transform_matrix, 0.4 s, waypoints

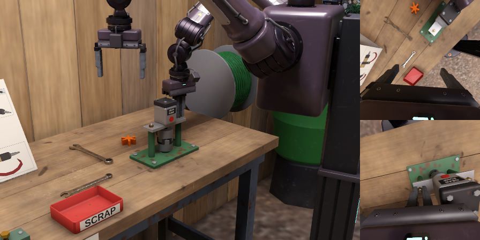R 431 -25 132, 0 1 -100, 40 92 0, 12. L 483 232 317, 0 0 -100, -95 -32 0, 110. Base. Camera -168 1164 578, 42 -84 -33, -89 -45 1
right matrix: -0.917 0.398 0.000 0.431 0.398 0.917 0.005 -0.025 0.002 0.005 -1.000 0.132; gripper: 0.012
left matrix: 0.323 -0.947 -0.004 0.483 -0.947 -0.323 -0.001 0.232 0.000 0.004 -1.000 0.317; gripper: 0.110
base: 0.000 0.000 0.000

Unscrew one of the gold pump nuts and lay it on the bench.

right matrix: -0.916 0.400 0.001 0.431 0.400 0.916 0.003 -0.026 0.001 0.003 -1.000 0.132; gripper: 0.022
left matrix: 0.323 -0.946 -0.004 0.483 -0.946 -0.323 -0.001 0.231 0.000 0.004 -1.000 0.317
